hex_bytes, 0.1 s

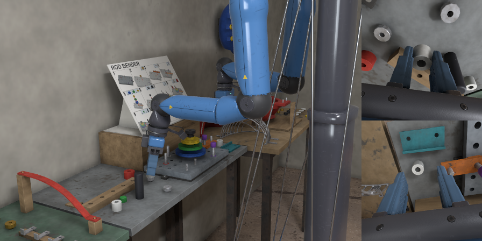R 182 409 1736, 0 100 0, -51 0 -86, 46. L -111 477 1293, -20 98 -2, 8 0 -100, 28. Base. Camera 546, -1 23 97, 100 2 0

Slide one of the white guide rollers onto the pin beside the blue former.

80080080080080080082C8226EC77F8278068A8FF1800800800
